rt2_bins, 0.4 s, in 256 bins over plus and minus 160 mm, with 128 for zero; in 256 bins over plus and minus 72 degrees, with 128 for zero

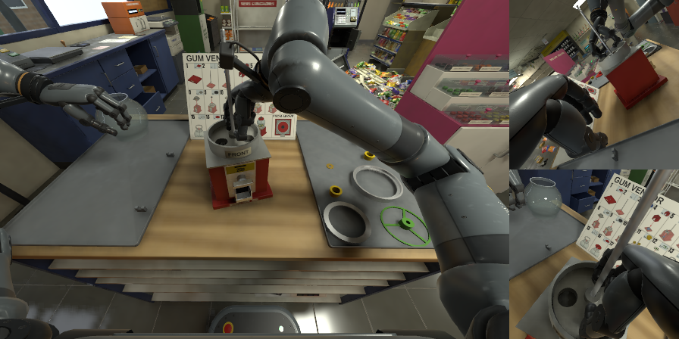R 474 49 184, -15 30 -94, 95 31 -5, 21, tips 17 21 108, 26 72 109, 6 44 75, -13 40 66. L 522 363 167, 8 -40 -91, -19 89 -41, 23, tips 17 -27 124, 25 -66 124, 6 -67 124, -13 -40 66. Base. Head 0 46. Camera 131 0 410, 70 0 -72, 0 -100 0

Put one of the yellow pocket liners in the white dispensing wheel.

0 138 105 155 128 128 128 200 128 128 128 128 128 128 128 128 128 128 128 128 128 128 128 128 128 128 192 128 128 128 128 128 128 128 128 128 128 128 128 128 128 128 128 128
